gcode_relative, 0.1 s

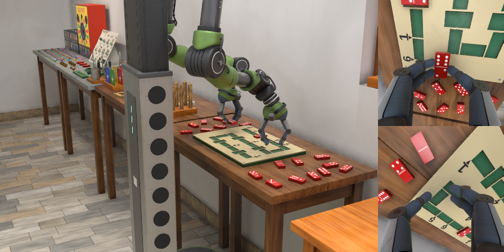R 330 -144 868, 0 0 -100, -82 58 0, 35, tips 0 -27 145, 12 26 146, -12 26 147. L 305 175 873, 13 -1 -99, -99 -8 -13, 22, tips 0 21 145, 12 -19 147, -12 -19 147. Base. Camera -585 -1649 1452, 34 90 -29, 93 -36 -2

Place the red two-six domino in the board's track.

T1 G91 G1 X-4.6 Y-15.8 Z-1.9 A0.1 B0.1 C4.0 S35.7
T2 G91 G1 X12.4 Y-24.3 Z-0.6 A-0.3 B0.8 C0.1 S7.7
